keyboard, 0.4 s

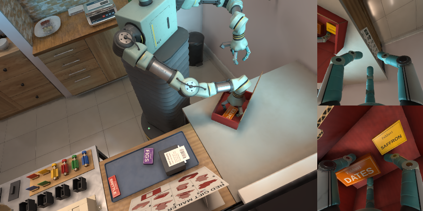R 305 1000 610, 0 100 0, 99 0 -17, 76, tips 0 -46 146, 39 23 147, -39 23 146. L 368 847 873, 16 98 -13, -40 18 90, 42, tips 0 29 146, 25 -15 147, -25 -15 147. Base. Camera 1802, -13 82 56, 99 16 0

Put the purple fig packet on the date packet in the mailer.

R> r11
